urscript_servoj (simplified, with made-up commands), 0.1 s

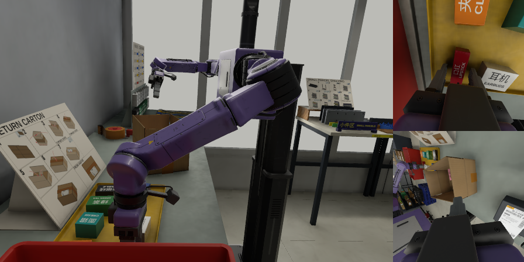R joints 107 90 73 113 -22 -87 27, 421 -285 270, 0 71 -71, 26 -68 -68, 0. L joints 88 83 61 85 -68 -70 15, 417 555 23, 0 0 -100, -8 -100 0, 53. Torso joints 824. Base. Camera 336 1055 438, -10 -96 -25, -100 8 5
right: servoj([1.8658, 1.5653, 1.2692, 1.9679, -0.3828, -1.5247, 0.4675])
right: rq_move(255)
left: servoj([1.5374, 1.4515, 1.0605, 1.4813, -1.1878, -1.2136, 0.2680])
left: rq_move(111)
set_torso([0.824])
set_base([0.000, 0.000, 0.0000])

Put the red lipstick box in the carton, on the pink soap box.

left: servoj([1.5372, 1.4510, 1.0600, 1.4798, -1.1867, -1.2130, 0.2662])
left: rq_move(206)
set_base([0.000, 0.000, 0.0001])
